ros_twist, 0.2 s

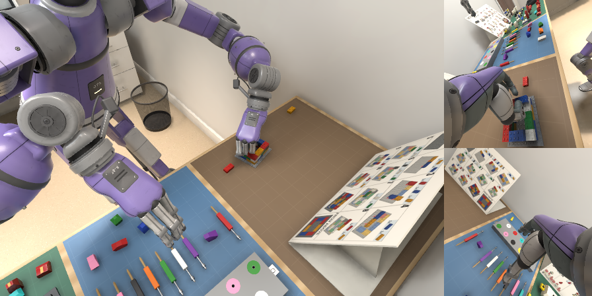R 419 -206 225, 0 0 -100, 100 0 0, 96, tips 15 -12 123, 21 106 124, 4 106 125, -13 107 122. L 418 158 36, 1 1 -100, -16 99 1, 6, tips 18 -32 106, 18 -61 107, 6 -43 73, -10 -40 65. Base. Camera 658 -331 655, -37 55 -75, 85 52 -4

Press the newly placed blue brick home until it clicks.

right_twist: {linear: {x: 0.000, y: 0.000, z: 0.000}, angular: {x: 0.00, y: 0.00, z: 0.00}}
right_gripper: {position: 0.096}
right_thumb: {thumb_x: 0.000, thumb_y: 0.000, thumb_z: 0.000}
right_index: {index_x: 0.000, index_y: 0.000, index_z: 0.000}
right_middle: {middle_x: 0.000, middle_y: 0.000, middle_z: 0.000}
right_ring: {ring_x: 0.000, ring_y: 0.000, ring_z: 0.000}
left_twist: {linear: {x: -0.007, y: 0.003, z: 0.001}, angular: {x: -0.02, y: 0.01, z: 1.88}}
left_gripper: {position: 0.004}
left_thumb: {thumb_x: 0.000, thumb_y: 0.004, thumb_z: 0.009}
left_index: {index_x: 0.001, index_y: -0.001, index_z: 0.006}
left_middle: {middle_x: -0.003, middle_y: -0.001, middle_z: 0.007}
left_ring: {ring_x: 0.001, ring_y: 0.004, ring_z: 0.010}
cmd_vel: {linear: {x: 0.000, y: 0.000}, angular: {z: 0.00}}
